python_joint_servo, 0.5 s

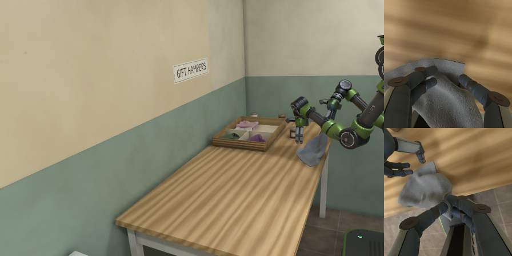R joints 22 -14 144 60 -109 112, 372 -203 932, 26 18 -95, -25 -94 -25, 0, tips 0 -8 144, 12 6 147, -12 9 146. L joints -33 22 92 29 -89 132, 505 -116 852, 0 4 -100, 5 -100 -4, 36, tips 0 27 145, 12 -26 147, -12 -26 147. Torso joints 568. Base. Camera 237 1667 1500, 46 -84 -29, -88 -46 -8
right.servo_j([0.389, -0.247, 2.515, 1.049, -1.899, 1.955])
right.gripper.move(0.000)
right.move_thumb(0.000, -0.008, 0.144)
right.move_index(0.012, 0.006, 0.147)
right.move_middle(-0.012, 0.009, 0.146)
left.servo_j([-0.581, 0.375, 1.614, 0.508, -1.558, 2.311])
left.gripper.move(0.036)
left.move_thumb(0.000, 0.027, 0.145)
left.move_index(0.012, -0.026, 0.147)
left.move_middle(-0.012, -0.026, 0.147)
torso.move(0.568)
base.move(0.000, 0.000, 0.000)

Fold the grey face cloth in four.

right.servo_j([0.390, -0.246, 2.515, 1.050, -1.900, 1.955])
right.move_thumb(0.000, 0.006, 0.137)
right.move_index(0.012, -0.008, 0.140)
right.move_middle(-0.012, -0.001, 0.141)
left.servo_j([-0.618, 0.384, 1.458, 0.548, -1.472, 2.168])
left.move_thumb(0.000, 0.027, 0.146)
